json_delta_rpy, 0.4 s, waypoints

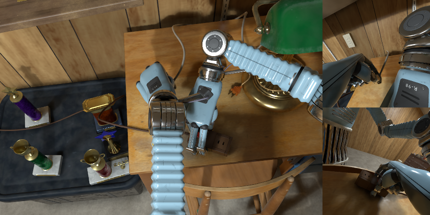R 510 -179 23, -22 -1 -98, -21 98 4, 45, tips 13 62 128, 26 123 128, 7 124 128, -10 65 58, -22 62 50. L 670 -222 82, -14 -35 -93, -93 37 0, 0, tips 18 -77 126, 19 -101 128, 6 -65 80, -10 -65 57, -22 -62 51. Camera 366 89 794, 34 -30 -89, -76 -64 -8

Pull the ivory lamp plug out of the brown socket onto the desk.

{"right": {"position": {"x": -0.1, "y": -1.3, "z": -3.3}, "rotation": {"roll": 3.4, "pitch": -0.4, "yaw": 0.0}, "grip": 0.27, "thumb": {"thumb_x": 1.0, "thumb_y": 14.9, "thumb_z": -2.5}, "index": {"index_x": -1.6, "index_y": -15.9, "index_z": -2.6}, "middle": {"middle_x": -0.4, "middle_y": -15.9, "middle_z": -3.2}, "ring": {"ring_x": -0.5, "ring_y": -0.2, "ring_z": 0.5}, "little": {"little_x": 0.7, "little_y": 0.0, "little_z": -0.3}}, "left": {"position": {"x": 0.0, "y": 0.0, "z": 0.1}, "thumb": {"thumb_x": -0.5, "thumb_y": -18.8, "thumb_z": -8.9}, "index": {"index_x": 2.8, "index_y": 25.0, "index_z": -9.3}, "middle": {"middle_x": 1.2, "middle_y": 1.6, "middle_z": -3.5}, "ring": {"ring_x": 0.3, "ring_y": 0.0, "ring_z": -0.1}, "little": {"little_x": 0.0, "little_y": 0.1, "little_z": -0.1}}}
